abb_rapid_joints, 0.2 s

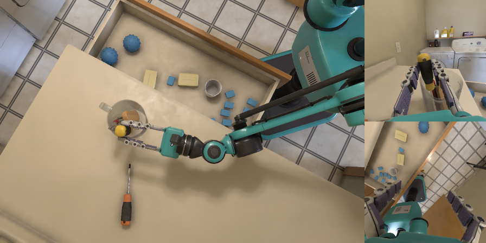R joints 14 8 95 0 90 6, 496 -296 1135, 0 0 -100, -34 -94 0, 116. L joints 2 46 137 94 31 -85, 831 67 1086, 87 -49 3, -49 -86 15, 32. Torso joints 124. Camera 703 182 1951, -4 -11 -99, -96 29 0
T_ROB_R: MoveAbsJ [14.3,8.1,95.0,-0.1,89.7,5.7], vmax, fine, tool0;
T_ROB_R: g_MoveTo 116.0;
T_ROB_L: MoveAbsJ [1.6,45.7,136.8,94.0,31.3,-84.8], vmax, fine, tool0;
T_ROB_L: g_MoveTo 31.9;
Set_torso [124.3];

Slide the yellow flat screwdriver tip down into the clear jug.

T_ROB_L: MoveAbsJ [1.9,44.9,137.3,93.9,31.6,-84.6], vmax, fine, tool0;
T_ROB_L: g_MoveTo 47.0;
